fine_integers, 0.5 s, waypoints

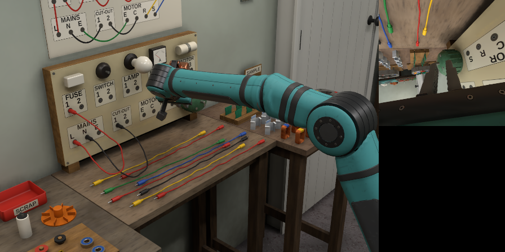R 859 -477 150, 7 -77 -63, 100 9 0, 16. Base. Camera 294 852 723, 34 -84 -41, -93 -37 -3
85936,-47665,15025,16056,17505,-7612,1616,0,0,0

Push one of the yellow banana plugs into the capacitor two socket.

83515,-54127,4916,20537,13319,-10274,1616,-1,-2,-1
